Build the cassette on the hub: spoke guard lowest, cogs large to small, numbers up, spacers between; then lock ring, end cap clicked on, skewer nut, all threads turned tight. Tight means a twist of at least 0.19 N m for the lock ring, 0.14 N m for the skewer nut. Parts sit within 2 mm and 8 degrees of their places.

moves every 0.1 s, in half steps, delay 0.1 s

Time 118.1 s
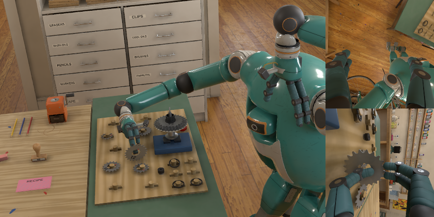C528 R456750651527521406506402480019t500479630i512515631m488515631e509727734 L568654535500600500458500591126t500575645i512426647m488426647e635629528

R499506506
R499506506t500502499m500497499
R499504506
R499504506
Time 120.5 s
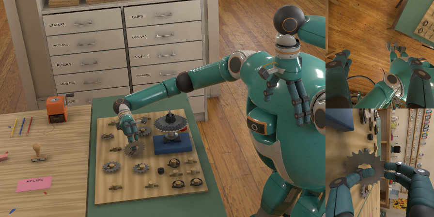C528 R454750658527521406506402480019t500480630i512516631m488516632e509726734 L568654535500600500458500591126t500575645i512426647m488426647e635629528

R498504508
R499504506
R499504506
R498504508
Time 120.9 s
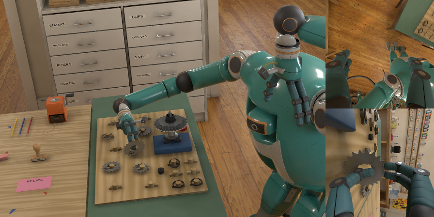C528 R454751659527521406506402480019t500480630i512516631m488516632e509726734 L568654535500600500458500591126t500575645i512426647m488426647e635629528

R498504508
R499504506
R499504506
R498504508
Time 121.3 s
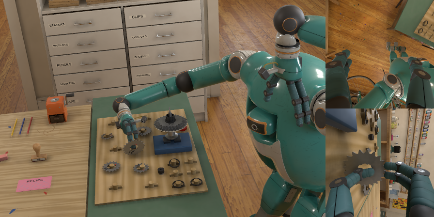C528 R454751660527521406506402480019t500480630i512516631m488516632e509726734 L568654535500600500458500591126t500575645i512426647m488426647e635629528

R498504508
R499504506
R497504505
R496504507
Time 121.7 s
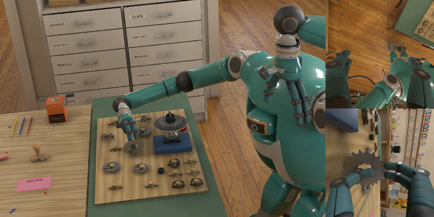C528 R453750662527521406506402480019t500480630i512516631m488516632e509726735 L568654535500600500458500591126t500575645i512426647m488426647e635629528

R499504506
R499504506
R499504506
R499504506
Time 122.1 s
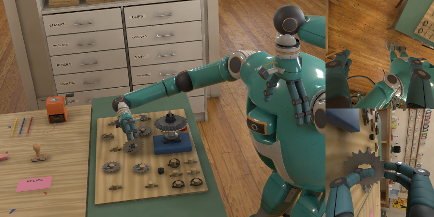C528 R453751663527521406506402480019t500480630i512516631m488516632e509725734 L568654535500600500458500591126t500575645i512426647m488426647e635629528

R499504506
hold
hold
R500500500500500498500
R500496500t500502499i500495497m500495497
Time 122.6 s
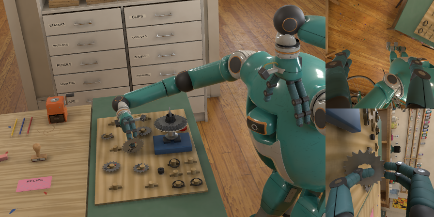C528 R453751664527521406506402480019t500480630i512516631m488516632e509725734 L568654535500600500458500591126t500575645i512426647m488426647e635629528

R501496496498500498500t500503499m500494497
R502496490496500499500m500495497
R506496483494500499500e506520491
R506498479495500497500e506524489
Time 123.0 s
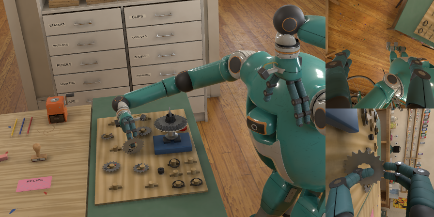C528 R453750663527520406505402481019t500479630i512515630m488515631e509726734 L568654535500600500458500591126t500575645i512426647m488426647e635629528

R509500477493500496500
R507500475492500498500
R506502479494500499500
R505502485496500499500
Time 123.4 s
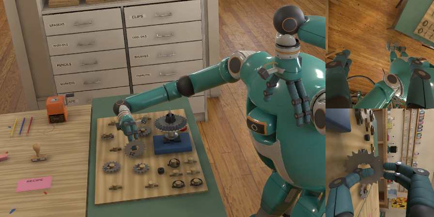C528 R454749658527514405503401486019t500479630i512515630m488515631e510730732 L568654535500600500458500591126t500575645i512426647m488426647e635630528

R504504493
R501506496498500500500
R500506498
R500506500
